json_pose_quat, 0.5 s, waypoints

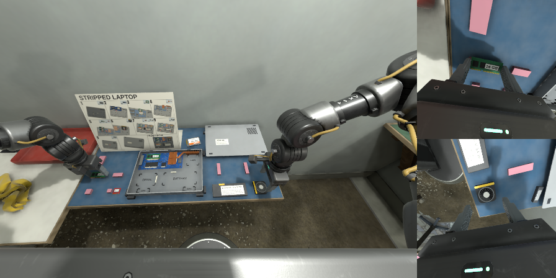R 374 -232 88, 0 0 -100, 100 5 0, 68. L 431 513 27, 0 0 -100, 3 -100 0, 67. Base. Head 0 50. Camera 127 0 642, 64 0 -77, 0 -100 0
{"right": {"position": [0.374, -0.232, 0.088], "rotation": [0.002, 0.690, 0.724, 0.002], "gripper": 0.068}, "left": {"position": [0.431, 0.513, 0.027], "rotation": [0.001, -1.000, -0.017, 0.000], "gripper": 0.067}, "base": [0.000, 0.000, 0.000], "head": [0.002, 0.877]}

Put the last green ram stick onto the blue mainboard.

{"left": {"position": [0.440, 0.475, 0.072], "rotation": [0.000, -1.000, -0.018, -0.001], "gripper": 0.061}, "head": [0.002, 0.876]}
